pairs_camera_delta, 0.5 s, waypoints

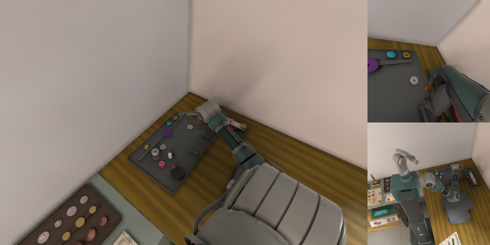R 73 8 841, 1 66 75, -8 -75 66, 7, tips 18 31 107, 18 62 108, 6 44 64, -10 41 58, -21 41 52. Base. Head -46 48. Camera 682, 0 -67 -75

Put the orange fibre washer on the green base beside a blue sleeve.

position x=+28 y=-81 z=+4 rotation rx=-0.2 ry=-8.2 rz=-9.4 grip=-7 thumb thumb_x=+0 thumb_y=+11 thumb_z=-5 index index_x=+2 index_y=-13 index_z=-7 middle middle_x=+0 middle_y=+0 middle_z=-1 ring ring_x=+0 ring_y=+1 ring_z=-2 little little_x=+0 little_y=+0 little_z=+0 | base forward=+0 left=+0 turn_left=+0.0
